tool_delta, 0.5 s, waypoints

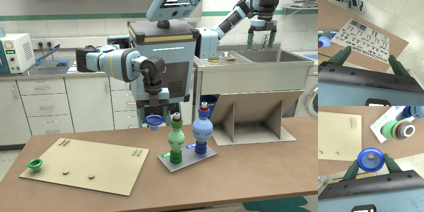R -24 442 796, 0 100 0, 100 0 8, 71. L 489 239 1159, 0 100 0, 95 0 30, 110. Base. Camera 700, 0 43 90, 100 1 0

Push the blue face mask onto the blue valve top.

R562627430500500500490 L500500500 B500500500
